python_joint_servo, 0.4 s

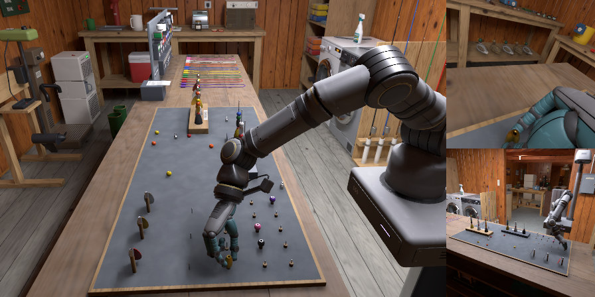R joints -31 51 -36 93 91 59 -80, 532 169 37, -26 36 -90, 82 58 0, 5, tips 13 26 105, 13 51 105, 5 37 62. Torso joints 581. Base. Camera 571 638 535, -5 -88 -46, -100 6 0
arm.servo_j([-0.549, 0.888, -0.628, 1.626, 1.595, 1.030, -1.396])
arm.gripper.move(0.005)
arm.move_thumb(0.013, 0.026, 0.105)
arm.move_index(0.013, 0.051, 0.105)
arm.move_middle(0.005, 0.037, 0.062)
torso.move(0.581)
base.move(0.000, 0.000, 0.000)

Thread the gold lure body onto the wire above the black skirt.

arm.servo_j([-0.555, 0.823, -0.657, 1.651, 1.540, 1.053, -1.361])
arm.gripper.move(0.001)
arm.move_thumb(0.013, 0.028, 0.103)
arm.move_index(0.013, 0.048, 0.105)
arm.move_middle(0.005, 0.037, 0.058)
